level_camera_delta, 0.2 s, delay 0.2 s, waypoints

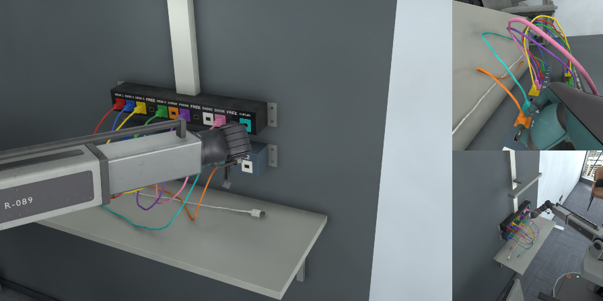R -43 653 1195, 35 68 64, -88 1 47, 1, tips 19 34 120, 15 68 123, 7 33 71, -8 29 64, -17 31 56. Base. Camera 820, -2 46 89, 100 5 0

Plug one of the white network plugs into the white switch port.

R566498467502523514507t497494501i499500500m499503511r499502512l500501514 B500500500
